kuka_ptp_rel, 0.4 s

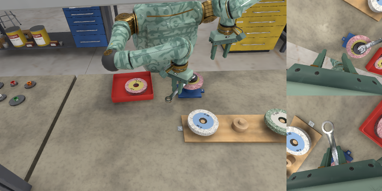R joints 94 25 -74 98 -141 130 78, 491 -86 117, 2 0 -100, -80 -60 -2, 19. L joints 141 37 -114 117 -88 95 -142, 404 148 197, 0 0 -100, -7 -100 0, 50. Torso joints 295. Base. Camera 1036 -335 678, -70 12 -71, 22 97 -6

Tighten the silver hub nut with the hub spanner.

R: PTP_REL {A1 -1.51, A2 5.04, A3 1.55, A4 10.56, A5 1.15, A6 1.12, A7 21.49}
R: GRIP(0.2)
L: PTP_REL {A1 -0.02, A2 0.11, A3 -0.03, A4 0.16, A5 -0.04, A6 -0.08, A7 0.09}
